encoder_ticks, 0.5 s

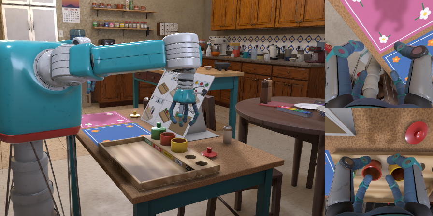R joints 82 73 -80 104 -82 79 15, 461 -318 892, -2 3 -100, -84 -54 0, 44, tips 0 -29 123, 28 0 123, 0 29 123, -29 0 124. L joints 73 71 -54 131 -81 96 76, 347 251 952, -1 1 -100, 100 0 -1, 75, tips 0 44 123, 44 0 123, 0 -44 123, -44 0 123. Torso joints 383. Base. Camera -313 -1093 1183, 64 74 -21, 76 -65 1
2979,2875,1137,3230,1112,2950,2214,44,0,-29,123,28,0,123,0,29,123,-29,0,124,2873,2859,1439,3536,1125,3145,2907,75,0,44,123,44,0,123,0,-44,123,-44,0,123,383,0,0,2048

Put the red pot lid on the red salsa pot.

2918,2935,1138,3114,1096,2920,2030,44,0,-29,123,28,0,123,0,28,123,-29,0,124,2873,2859,1439,3536,1124,3145,2907,76,0,44,123,44,0,123,0,-44,123,-45,0,123,383,0,0,2048
